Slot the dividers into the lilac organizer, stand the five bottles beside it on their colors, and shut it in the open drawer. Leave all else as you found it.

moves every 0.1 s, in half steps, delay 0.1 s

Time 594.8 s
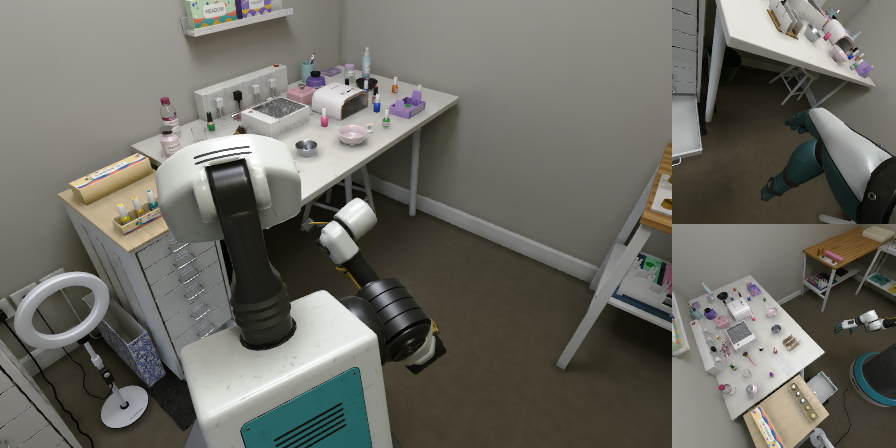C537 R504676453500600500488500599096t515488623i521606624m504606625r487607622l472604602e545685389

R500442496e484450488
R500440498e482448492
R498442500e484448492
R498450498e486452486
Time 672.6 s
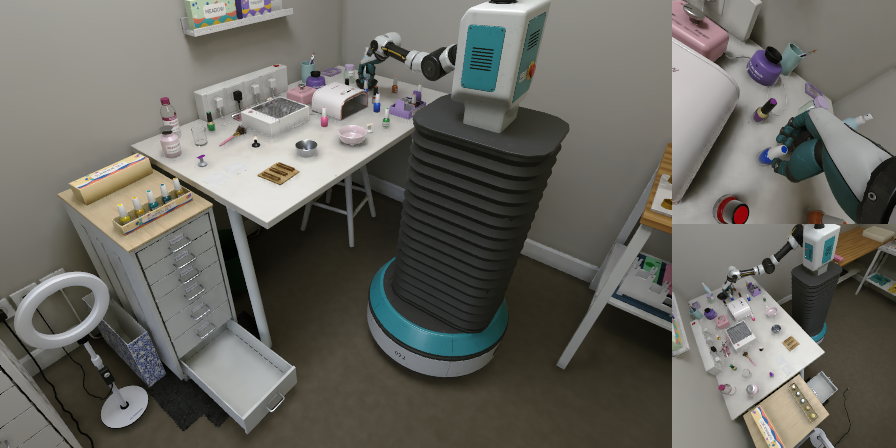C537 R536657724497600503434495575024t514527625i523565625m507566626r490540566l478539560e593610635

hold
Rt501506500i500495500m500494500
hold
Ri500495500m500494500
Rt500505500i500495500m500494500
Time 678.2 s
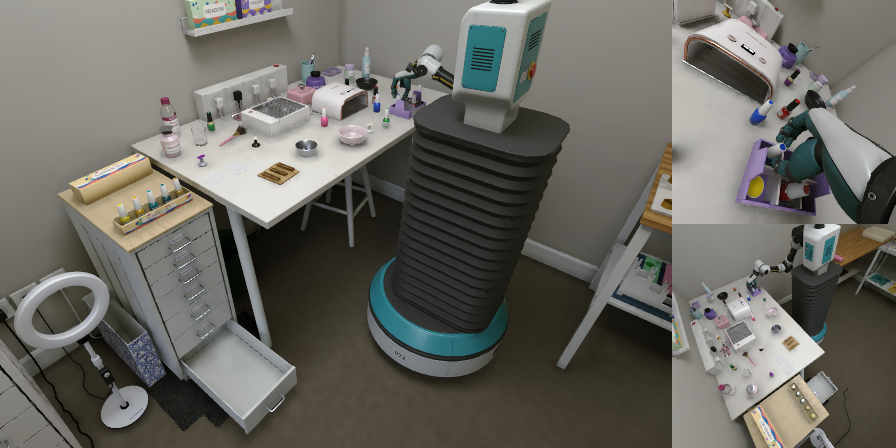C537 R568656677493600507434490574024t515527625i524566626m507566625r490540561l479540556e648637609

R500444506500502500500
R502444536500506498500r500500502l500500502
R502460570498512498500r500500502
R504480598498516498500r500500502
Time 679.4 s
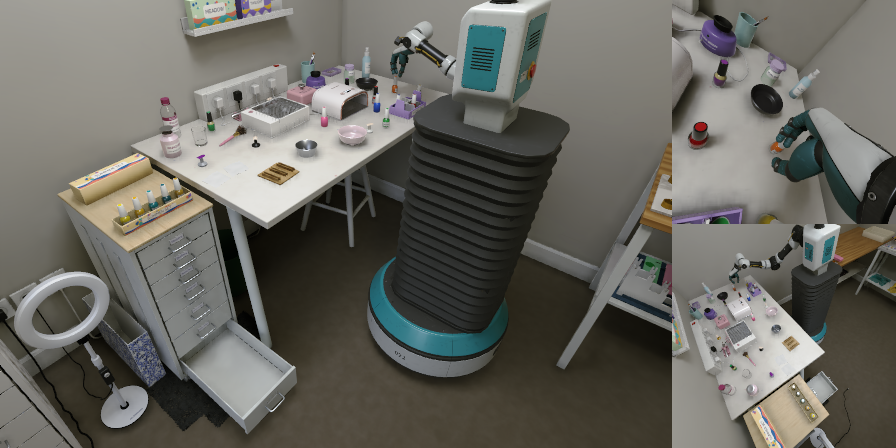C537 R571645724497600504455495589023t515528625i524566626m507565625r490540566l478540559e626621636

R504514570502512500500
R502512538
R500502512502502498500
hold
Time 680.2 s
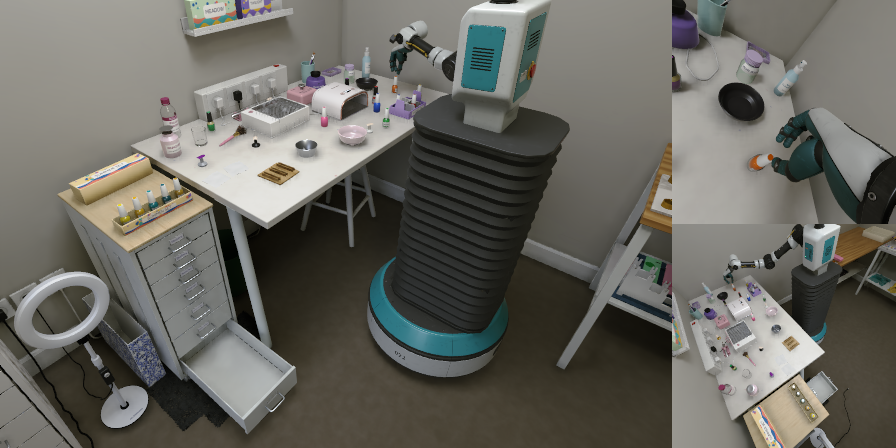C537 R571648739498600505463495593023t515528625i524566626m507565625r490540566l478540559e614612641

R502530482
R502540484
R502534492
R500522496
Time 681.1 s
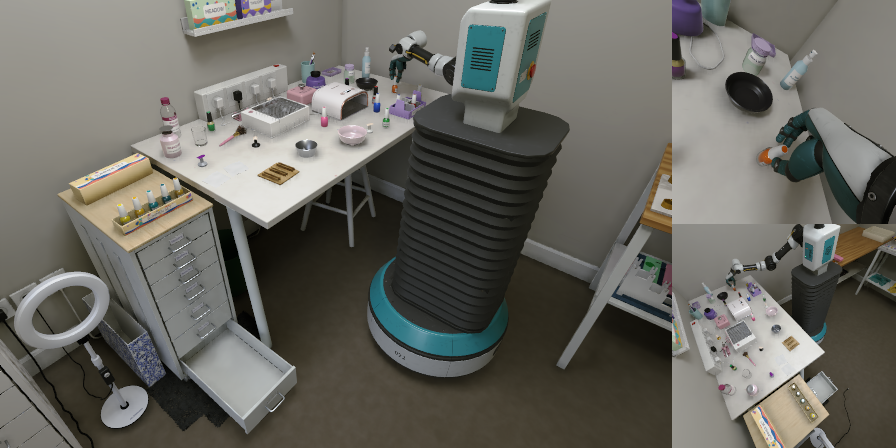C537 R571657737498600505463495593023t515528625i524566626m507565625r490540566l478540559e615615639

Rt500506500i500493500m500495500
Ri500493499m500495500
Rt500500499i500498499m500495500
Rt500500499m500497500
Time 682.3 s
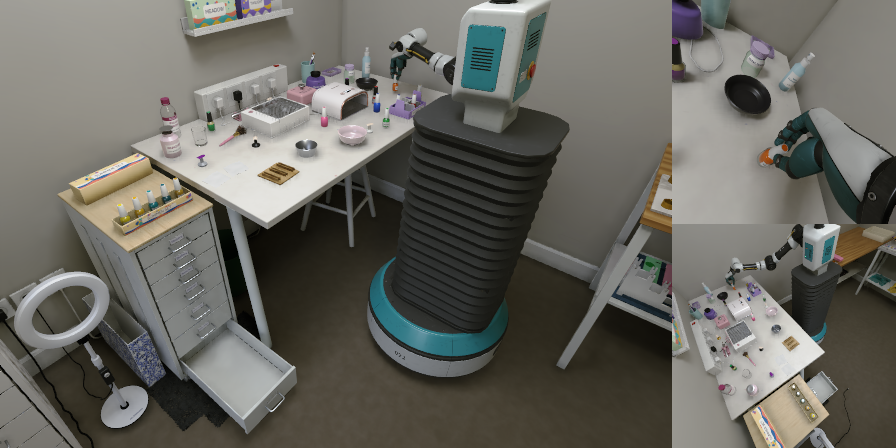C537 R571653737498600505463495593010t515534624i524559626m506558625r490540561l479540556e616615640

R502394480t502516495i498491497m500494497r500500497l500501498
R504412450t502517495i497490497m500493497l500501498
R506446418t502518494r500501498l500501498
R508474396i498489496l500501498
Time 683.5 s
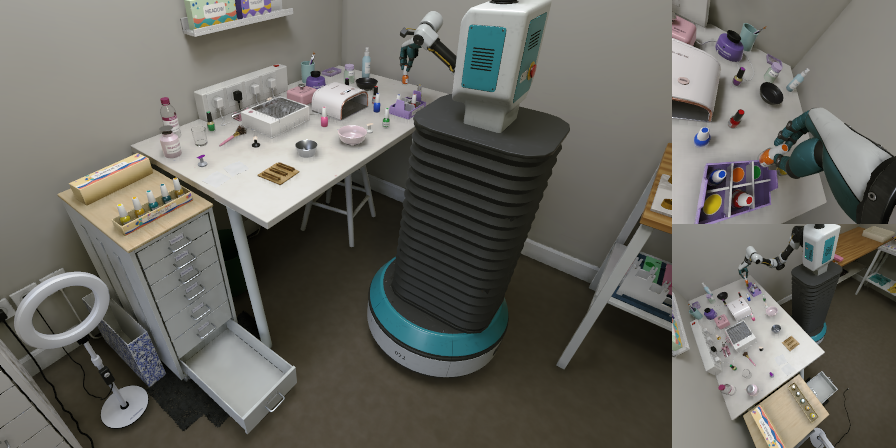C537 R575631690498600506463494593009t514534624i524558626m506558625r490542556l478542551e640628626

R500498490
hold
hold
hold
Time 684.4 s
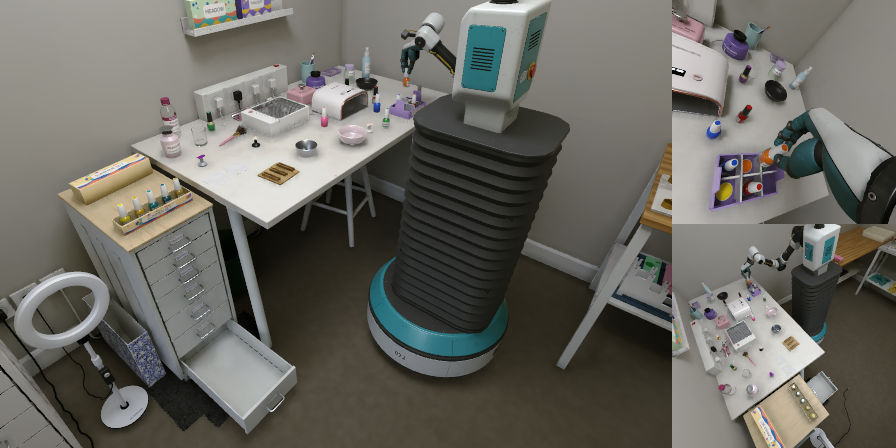C537 R575631686498600505463495593009t514534624i524558626m506558625r490542556l478542551e640630624

hold
R502524496502500506500
R504552494504500512500
R504574492504500510500
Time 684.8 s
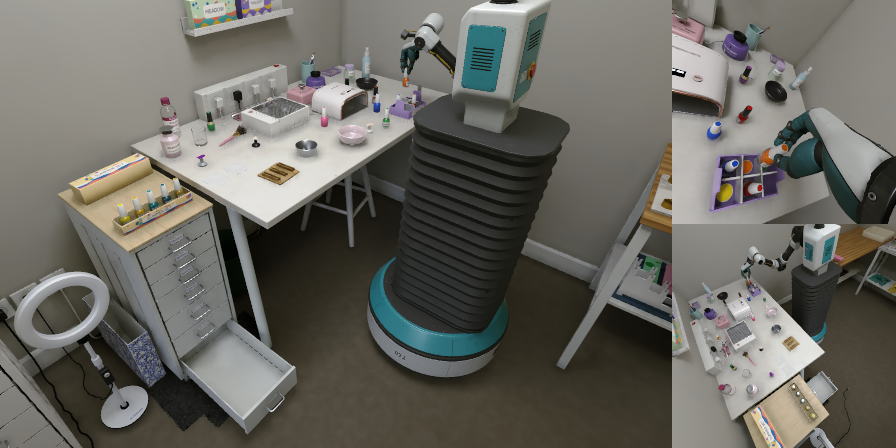C537 R574632686497600505463494593009t514534624i524558626m506558625r490542556l478542551e641630623

R502576494
R500574496
R498564498
R498546498i497488496r500501499
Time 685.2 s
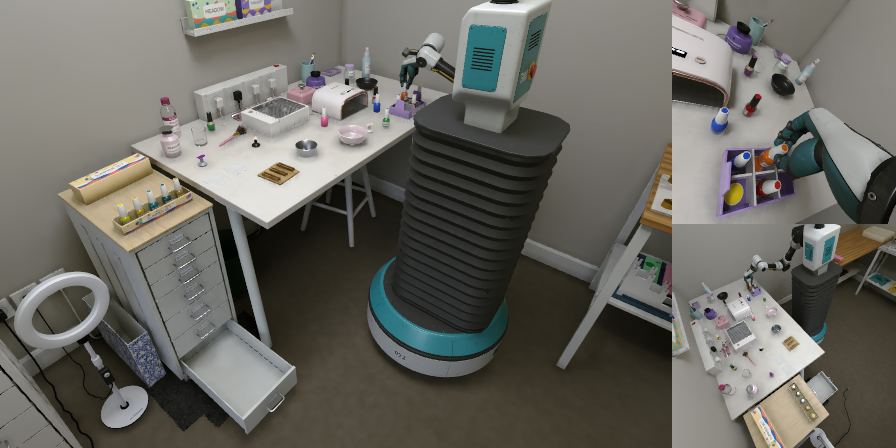C537 R575648685493600507463491593009t514534624i524558626m506558625r490542556l478542551e647634615

R500530498
R500514498
hold
hold
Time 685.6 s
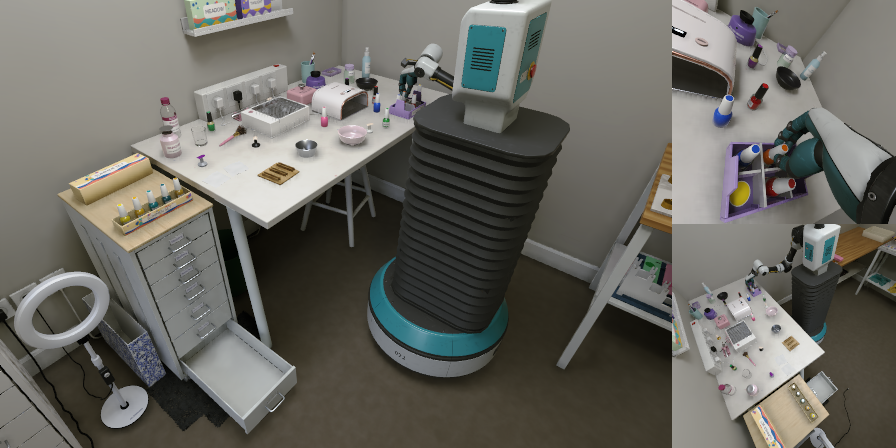C537 R575656685492599507463491593009t514534624i523558626m506558625r490543556l478542551e647636611

R500498498t502509498i499494498m500496499
Rt501500500i500499500m500499500
Rt500498500i500502500m500502500
Rt500496500i500504500m500505500
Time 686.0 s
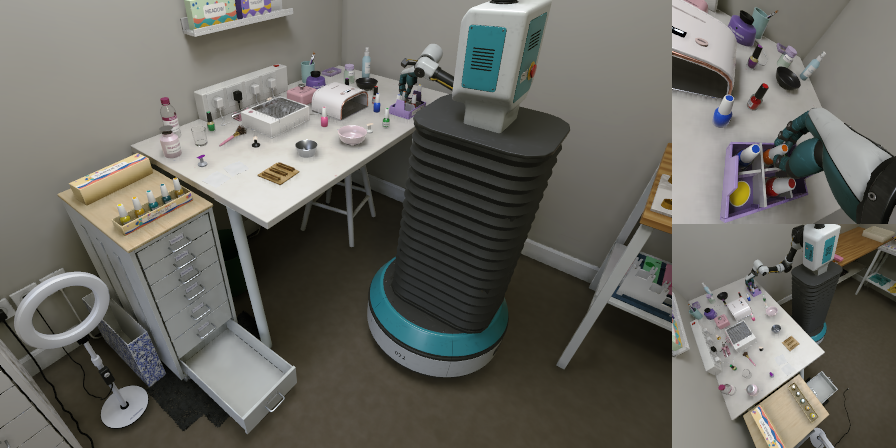C537 R575656685492599507463491593011t514533625i524559626m506558625r490543556l478542551e647636611

Rt500494500i500510500m500508500r500499502l500499501
Rt501494500i500509499m500508500r500497503l500500503
Rt501498500i500504499m501503500r500498506l500499503
Ri500499499r500499504l501498506
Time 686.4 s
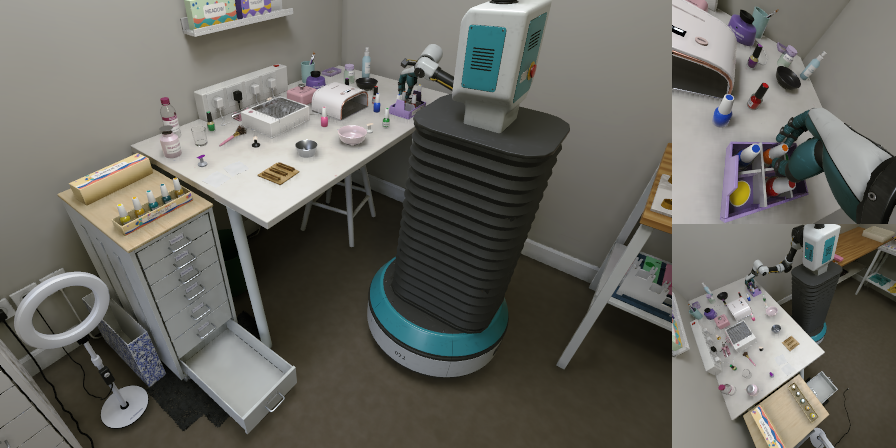C537 R575656685493600507463491593026t514527625i524568626m506567625r490541558l478542553e647636611

Rr500500503
Rr500500502l500500503
R500480498r500500502l500500502
R500452498r500500502
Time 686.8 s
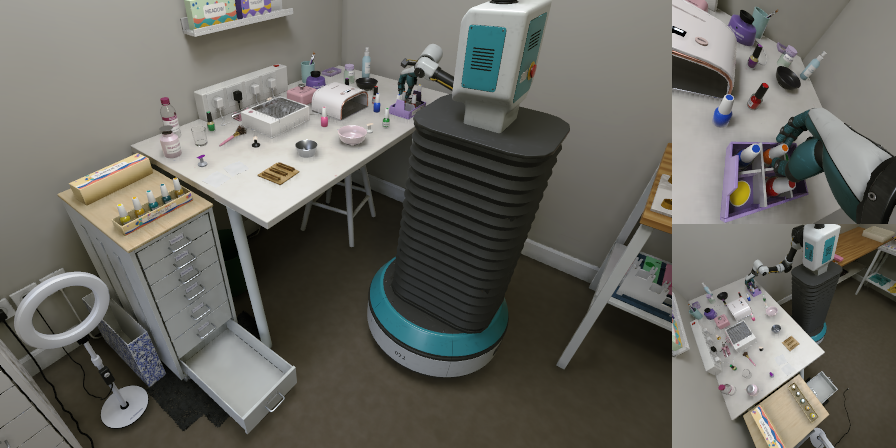C537 R575656685493600507463491593024t515528625i524566625m507566625r490540562l478540558e647636611

R494440488502492500500r500500502
R484452472500478498500r500500502
R478470458500466498500r500500502l501499501
R474484452500462498500
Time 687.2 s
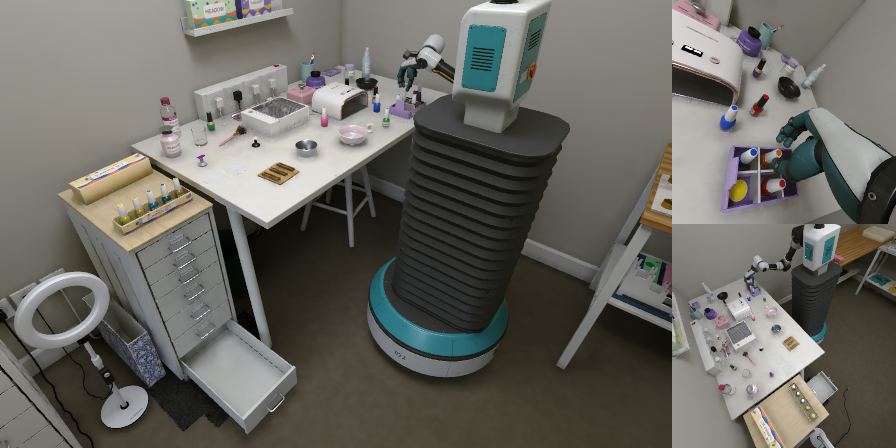C537 R573647682493600506455491589024t515528625i524566625m507566625r490540565l478540559e648634614

R474492450500462498500
R472496450500462498500
R472496450500460498500
R472496450500460498500
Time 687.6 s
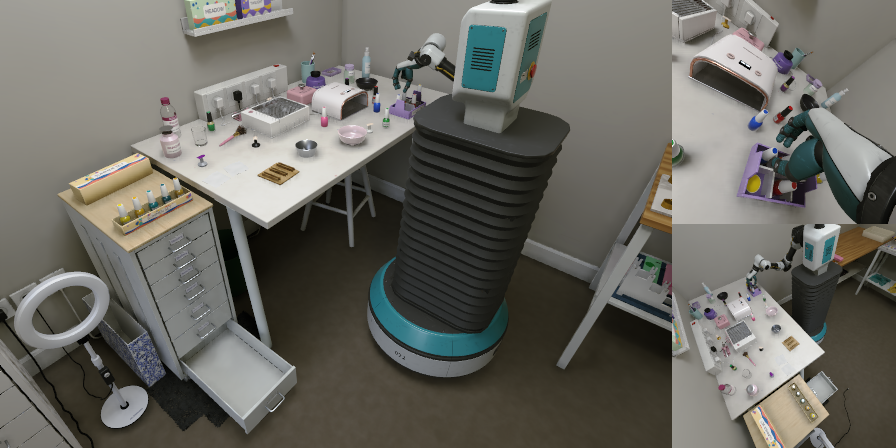C537 R568646672493600505432492573024t515527625i524566625m507566625r490540566l479539560e648635613

R474496450500462500500
R474496450500462500500
R472496450500462498500
R472496450500462498500
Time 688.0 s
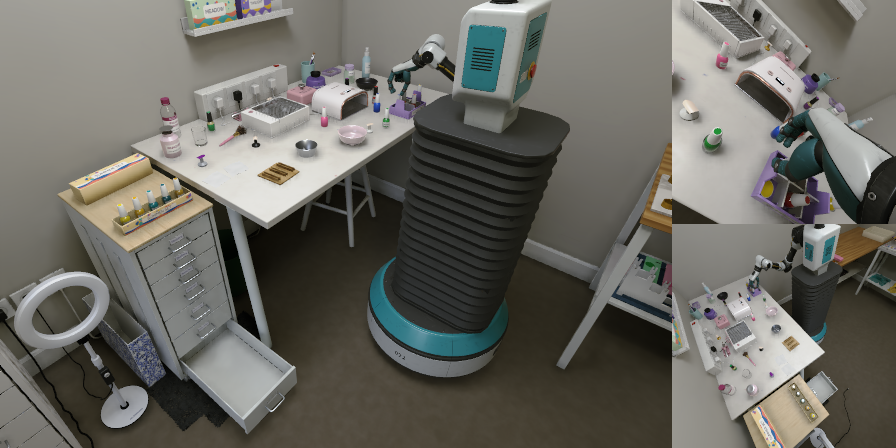C537 R563645662493600503415492552024t515527625i524566625m507566625r490540566l479539560e647636611

R472496450500462498500
R472496452500460498500
R472498450500460498500
R472502450500462498500
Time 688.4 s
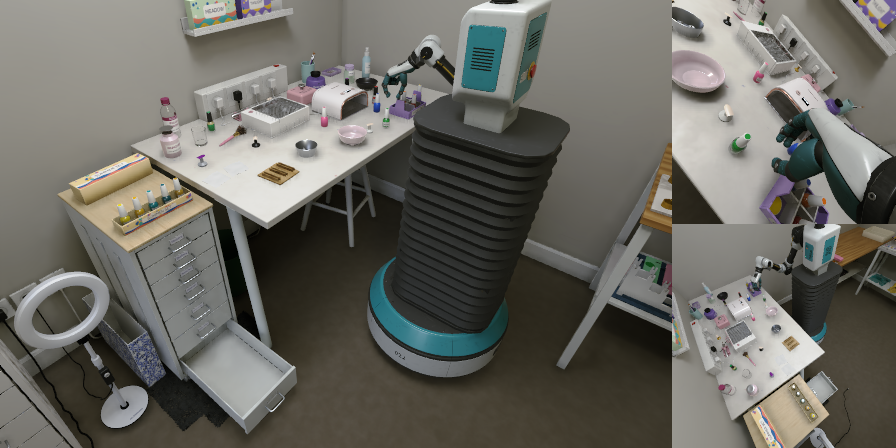C537 R557645653494600502404494527024t515527625i524566625m507566625r490540566l479539560e641638608

R474508450500462498500
R474514452500462498500
R480512462500472500500
R488504480500486500500
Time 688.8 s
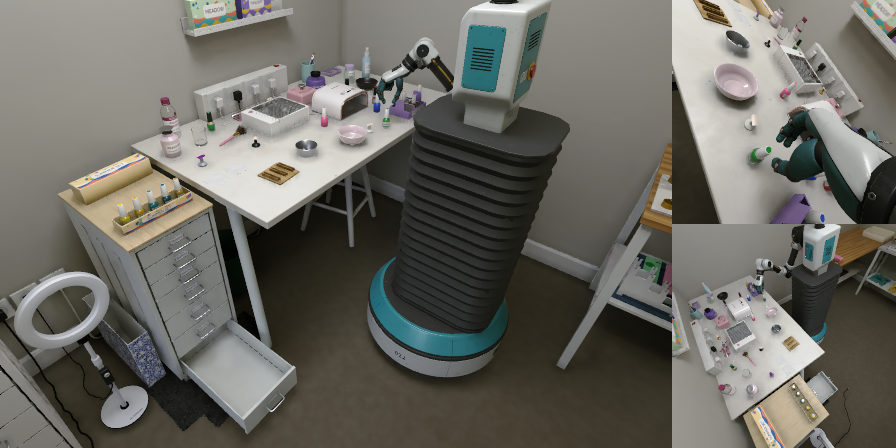C537 R552648643495600500400495501024t515527625i524566625m507566625r490540566l479539560e632641603

R498498494500496500500
hold
R500498498
hold
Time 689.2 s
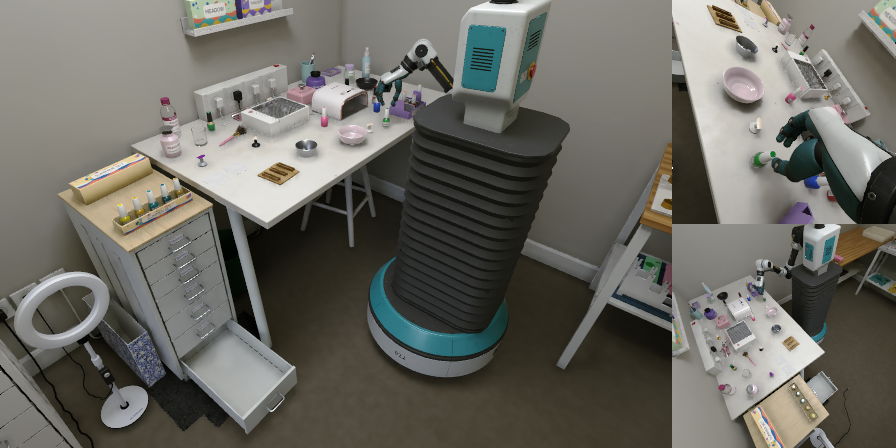C537 R551648642495600500400495497024t515527625i524566625m507566625r490540566l479539560e630642602

R500500498
R500514498
R500530498
R500540498
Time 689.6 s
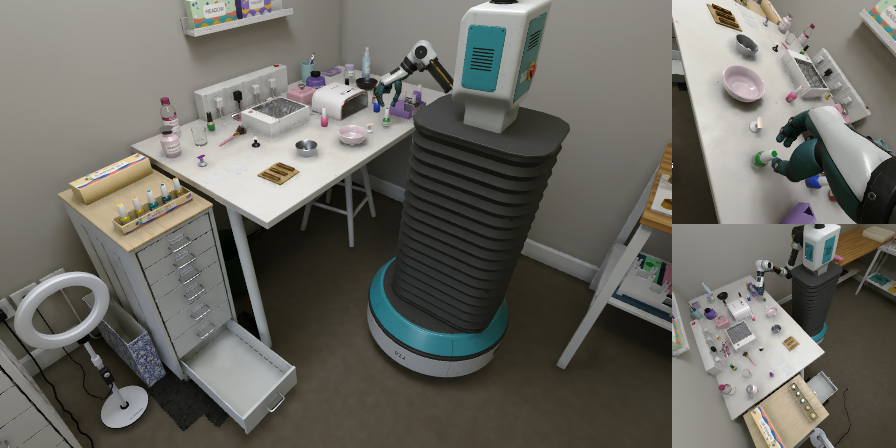C537 R551650642495600500400495497024t515527625i524566625m507566625r490540566l479539560e630642601

R500536498
R500522496
hold
hold
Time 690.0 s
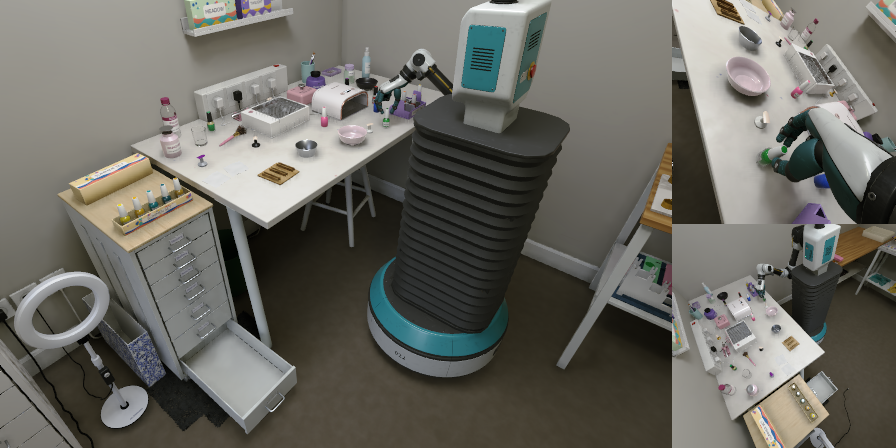C537 R551657642495600500400495497024t515527625i524566625m507566625r490540566l479539560e632643598

hold
Rt500506500i500496500m500495500
hold
Rt500506500i500495500m500495500
Rt500506500i500495500m500495500
Rt500501500i500495500m500495500
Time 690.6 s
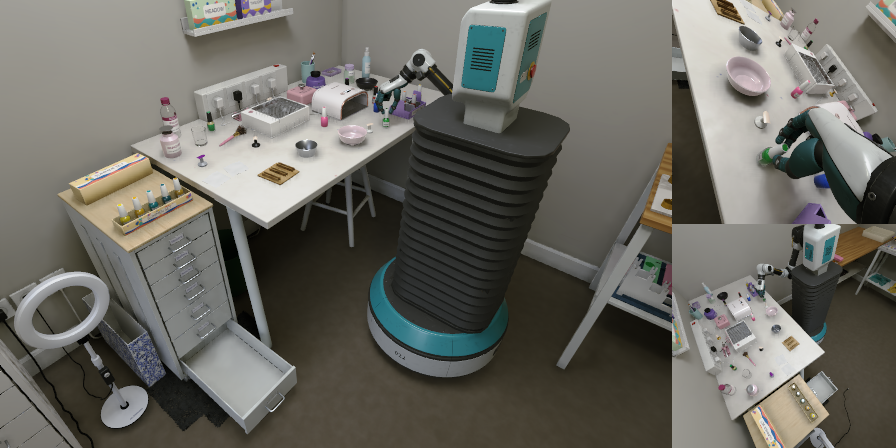C537 R551657642495600500400495497015t515532625i524563625m507562625r490540566l479539560e632643597

Rt500502499i500499500m500499500
Rt501509497i499498499m500498498r500500499l500500499
Rt502517494i499496498m499496497r500500497l500500497
Rt502520493i498492497m499492496l501500497
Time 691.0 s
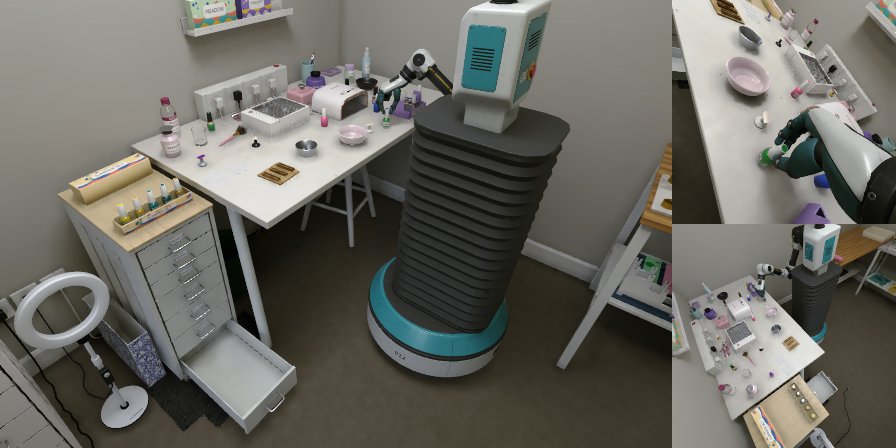C537 R551657642495600500400495497012t515533625i524560626m507560626r490540566l479539560e632643598

Rt501517494r500500497
R500478498i498491497r500500497l501501497
R500446498
R498412500500502500500r500500497
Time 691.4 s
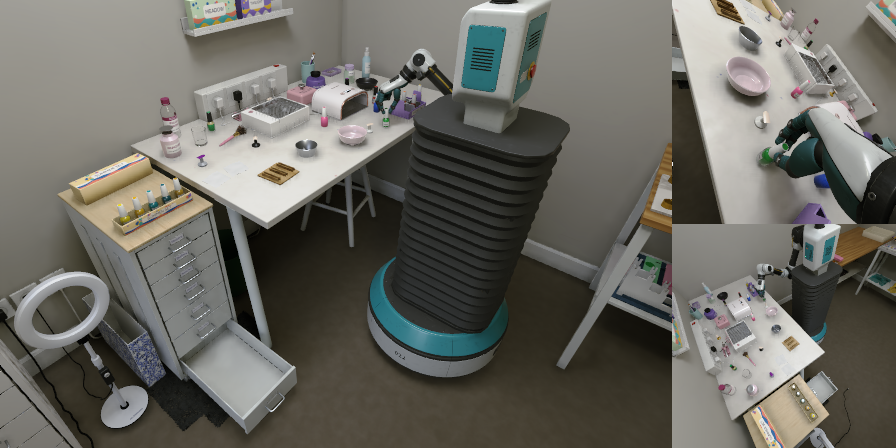C537 R551656642495600500400495497010t515536624i523561625m506559625r490540562l479539556e632643598

R498394498r500501497l500500498
R506396510500508500500
R518416528500518500500r500501497l500500498
R530442548500528500500
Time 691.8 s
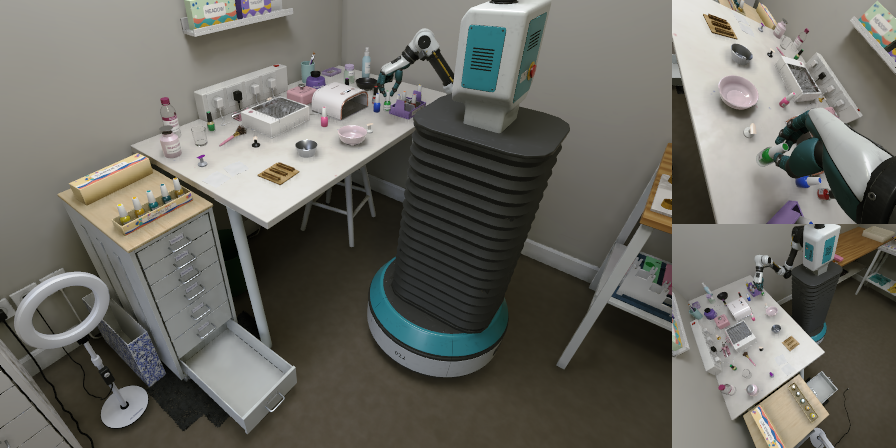C537 R552637642495600500400495500010t515536624i523561625m506559625r490541559l479540553e628639608

R536472558500534500500
R538492562500538500500r500501499l500501499
R538498564500538500500
R538498566500538500500
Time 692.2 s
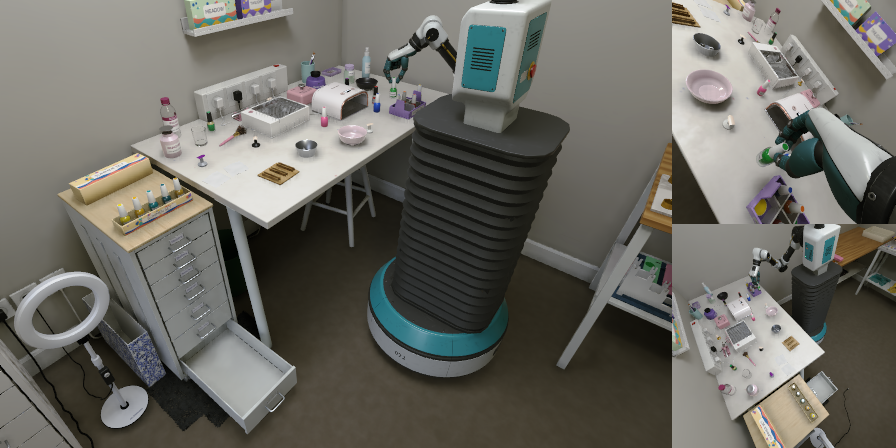C537 R558630654495600501403495522010t515536624i523561625m506559625r490541557l479540552e642631622

R538498566500538500500t501515495r499501499l500501499
R540500564500538500500
R540498564502538500500
R538498564502538500500
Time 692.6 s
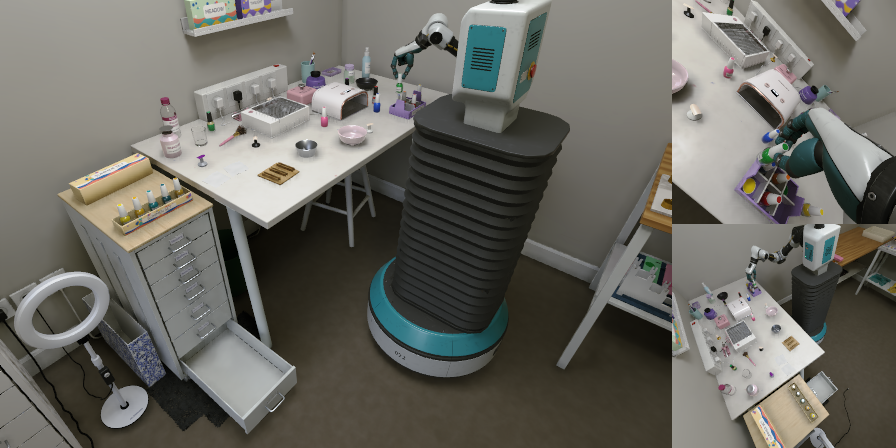C537 R567630668495600502412495547010t515536624i523561625m506559625r490542556l478541551e657619630

R536498566502540500500
R538498566500538500500
R538498566500538500500
R538498564502538498500
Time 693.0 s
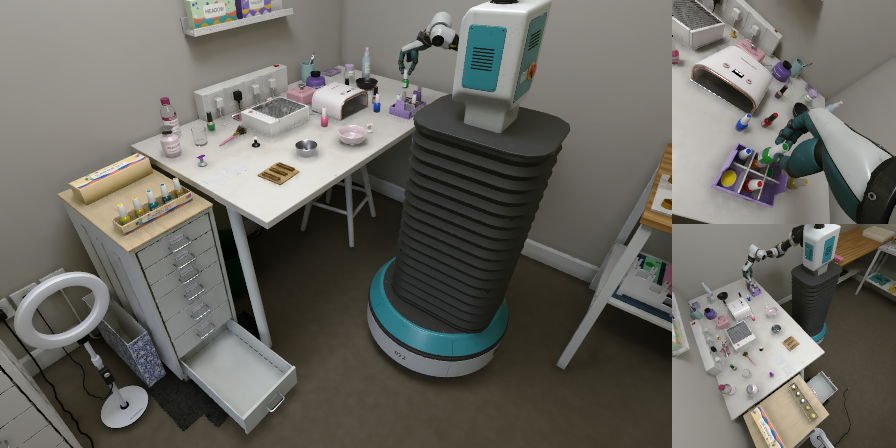C537 R574631682496600503428495569010t515536624i523561625m506559625r490542556l478542551e665610634

R534498558502536498500
R524498544500526500500
R512498522500514500500
R504496504
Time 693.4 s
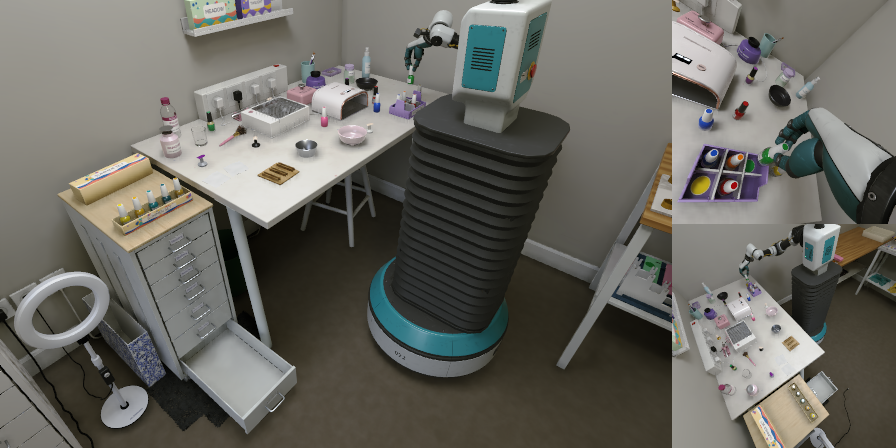C537 R581631694497600504446495584010t515536624i523561625m506559625r490542556l478542551e665607636

hold
Rt500515495i499490497r500501500
hold
hold
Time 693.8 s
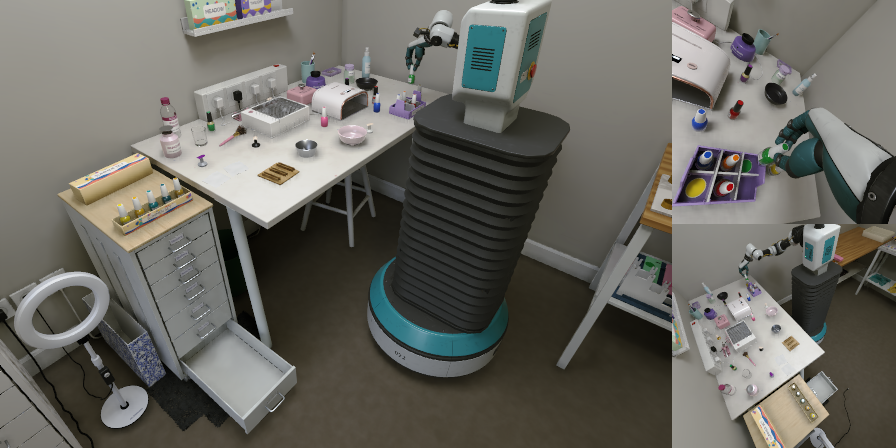C537 R582631695497600504448495585010t515535624i523561625m506559625r490542556l478542551e665607636

hold
hold
R500524494504498504500
R502552492508498510500
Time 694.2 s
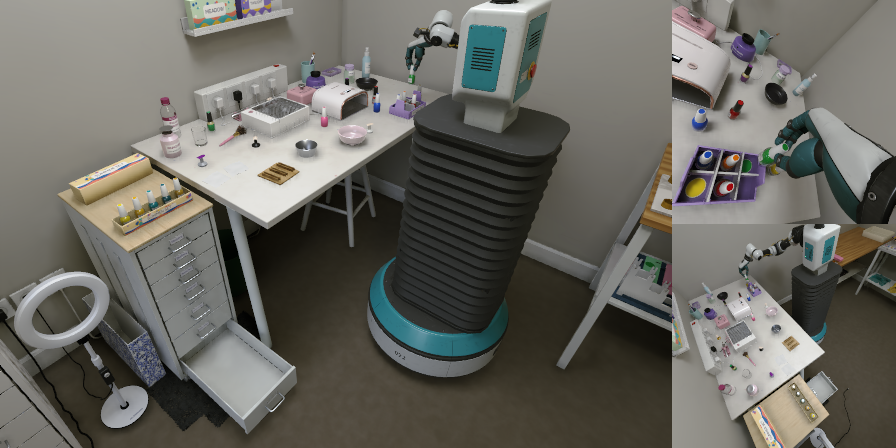C537 R582631695497600504448495585009t514535624i524560625m506559625r490543556l478542551e665607636

R504574492
R500576496
R498574498
R498564498
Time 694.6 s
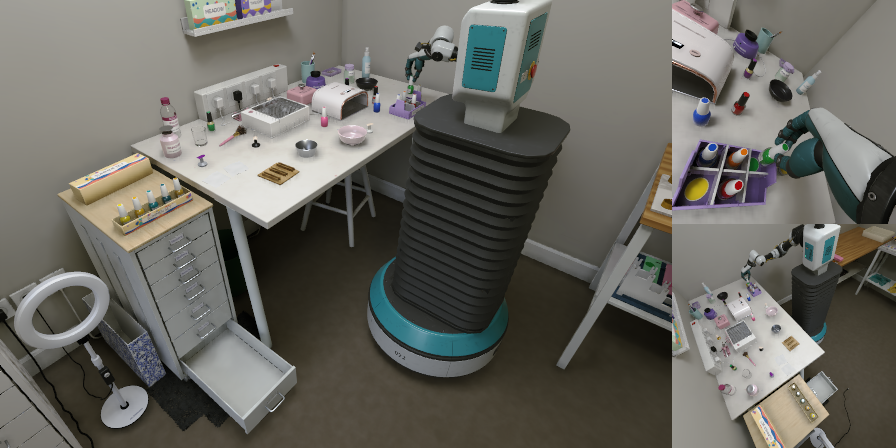C537 R583644694493599507447490584009t514535624i524560625m506559625r490543556l478542551e667614629

R500548498
R500532498
R500514498
hold
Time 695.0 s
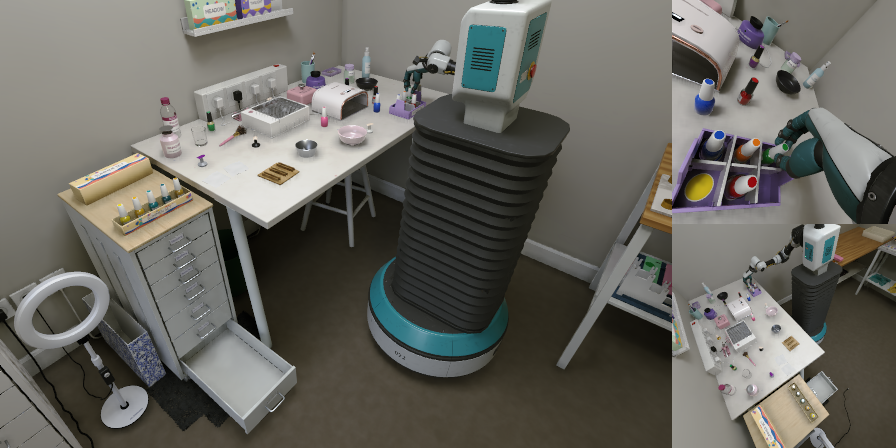C537 R582656694493599508447490584009t514535624i524560625m506559625r490543556l478542551e663622622

hold
Rt503515495
hold
Rt501508498i499496499m500496499
Rt499500500i500499500m500500501
Rt500498500i500502500m500502500
Rt500496500i500504500m500504500
Rt501494500i500506500m500506500r500499502l500499501
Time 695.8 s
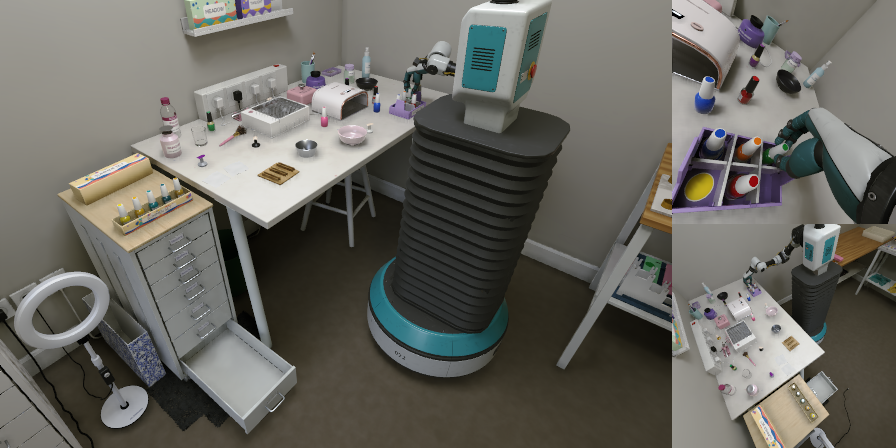C537 R582656694493599508447490584012t513534624i524561626m506560626r490543556l478542551e663623622

Rt501494500i500505500m500507500r500497503l501498505
Rt501497500i500502500m500503500r500499505l500499504
Rr500499503l501498504
Rr500500502l501499504
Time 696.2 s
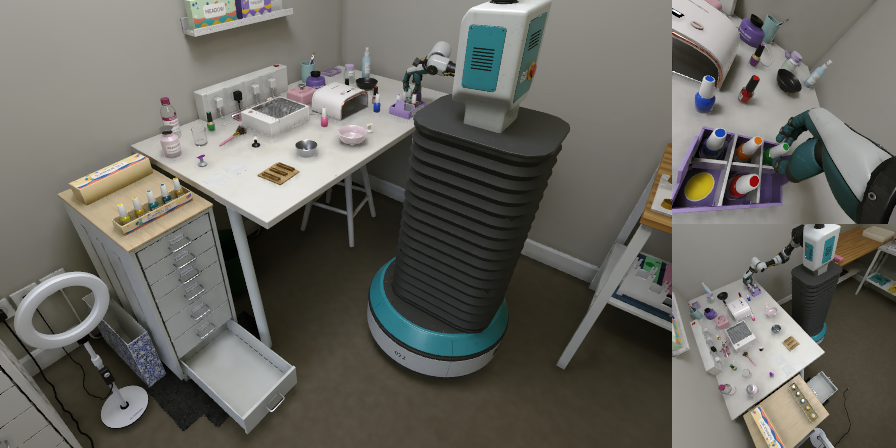C537 R582656694493599508447490585024t514528624i524566626m506567625r490541559l478540554e663623622

Rr500501504l501499504
R498480498r500500504l500501503
R498454498r500500503l500500502
R508440508500508500500l500500501
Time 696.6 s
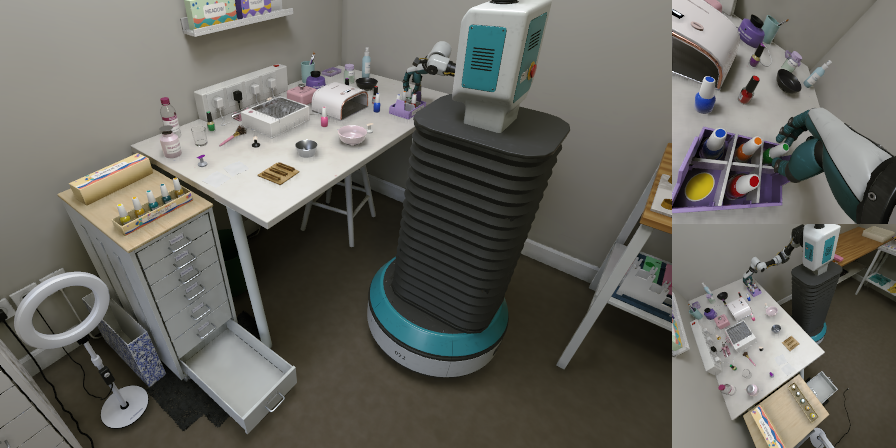C537 R582655694493599508447490584023t514528624i524566626m506566625r490541564l479539559e663622622

R522446526498518498500r500499501
R536466542496528496500
R542484552496534496500r500499501
R544500554496536496500r500500501
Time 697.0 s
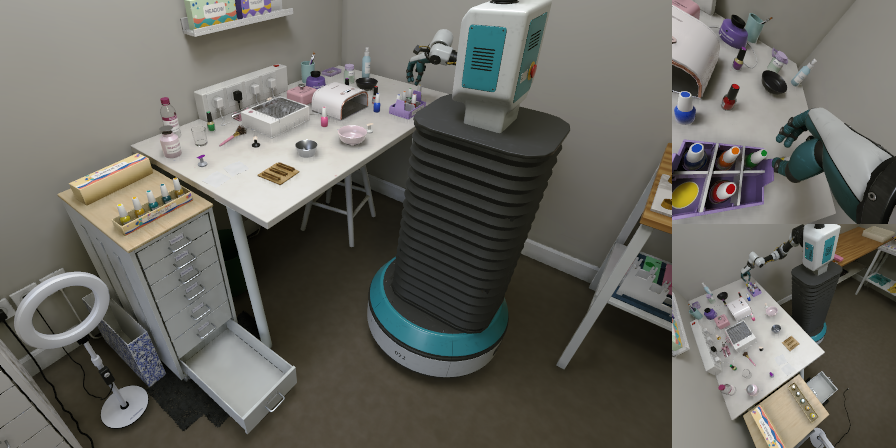C537 R586646699495600507457492590023t514528624i524566626m506566625r490540565l478539560e666614629

R542512550498534496500
R532514536498526496500
hold
R504498502
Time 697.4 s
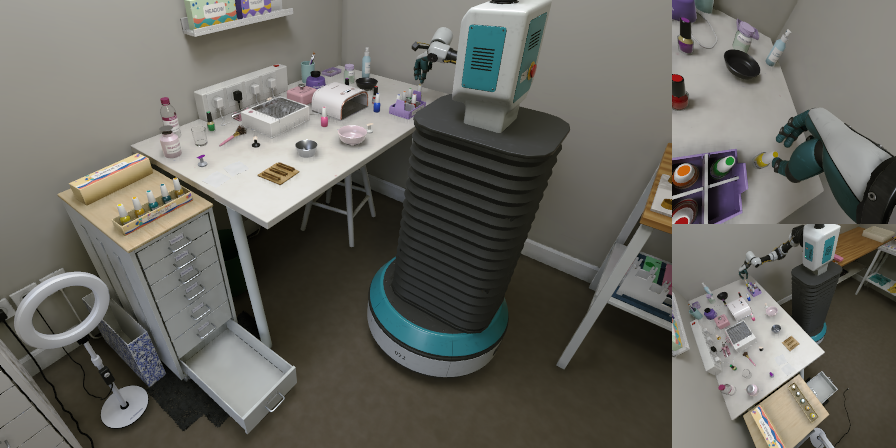C537 R595648709499600505478495598023t514528624i524566626m506566625r490540566l478539560e662615631

hold
hold
R498514496
R498530496
R500540496
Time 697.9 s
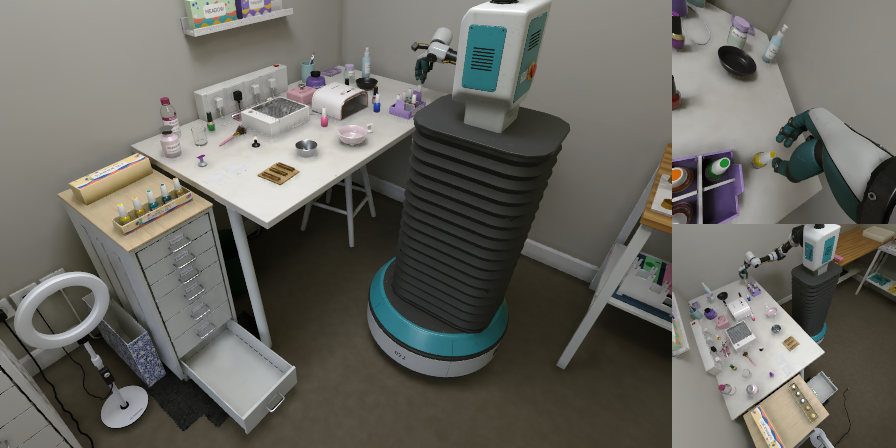C537 R595649710499600505480495598023t514528624i524566626m506566625r490540566l478539560e661616630

R500534496
R500522496
hold
hold
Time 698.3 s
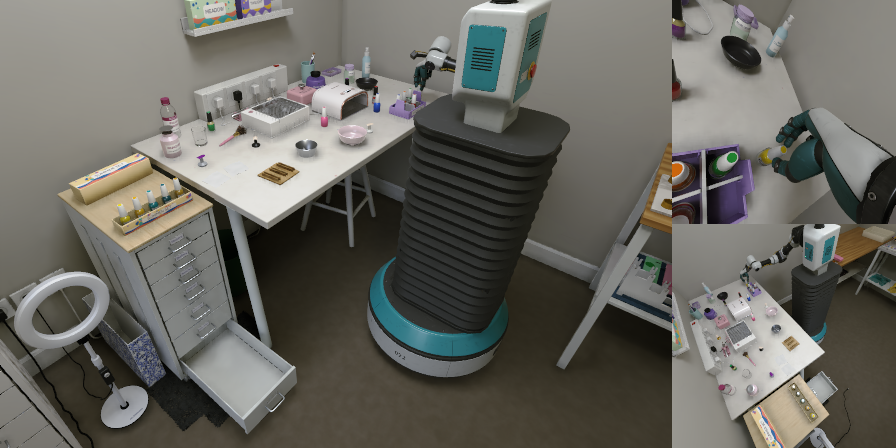C537 R595657709499600505480495598023t514528624i524566626m506566625r490540566l478539560e659621627

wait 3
R500496500
hold
hold
R500496498
hold
hold
Rt501505500i500494500m500495500
hold
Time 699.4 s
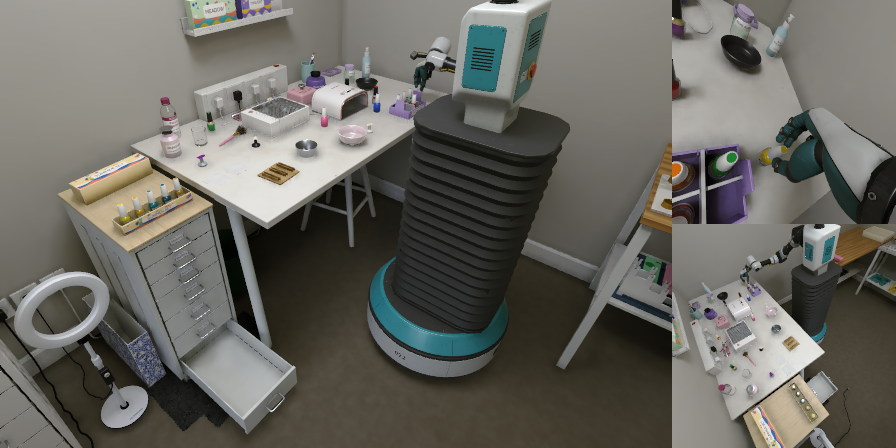C537 R595657709499600505479495598023t514528624i524566626m506566625r490540566l478539560e659621627

Ri500494500m500495500
Rt500504500i500494500m500495500
Rt500499500i500494500m500495500
Ri499499499m500495500
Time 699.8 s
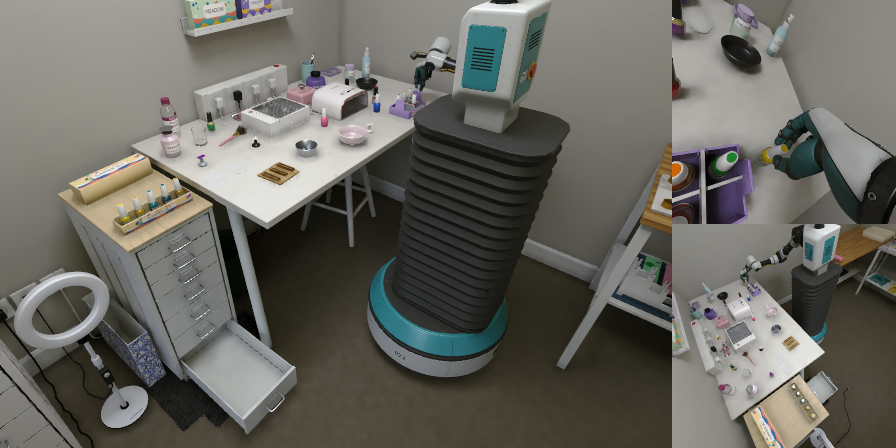C537 R595657709499600505479495598013t515532625i524560626m506561625r490540566l478539560e659621627

Rm500495500
Rm500495500
Rt501508498i499494499m500498498r500500499
Rt501514496i499492498m500497497r500500497l501500497
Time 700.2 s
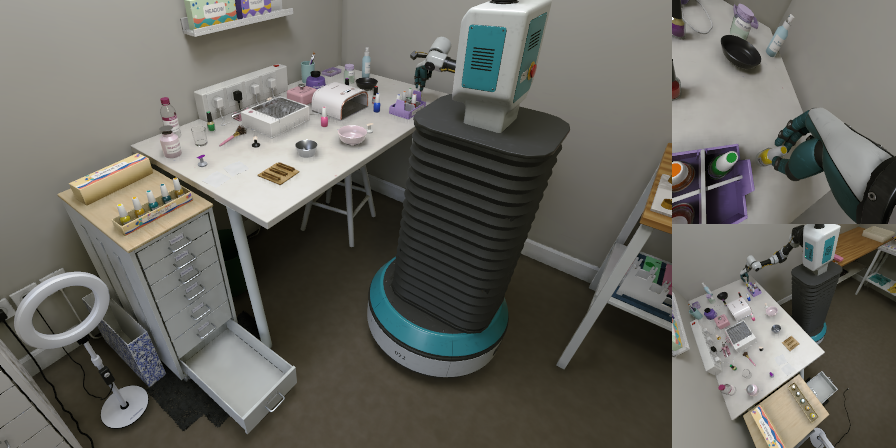C537 R595657709499600505479495598013t515530625i523559625m506556626r490540566l478539560e659621627

R500476498
R500440498t501513496i499492498m500496498r500500497
R500402496t501513497m500495498r500500497l501501497
R498382494t502513496i498491497
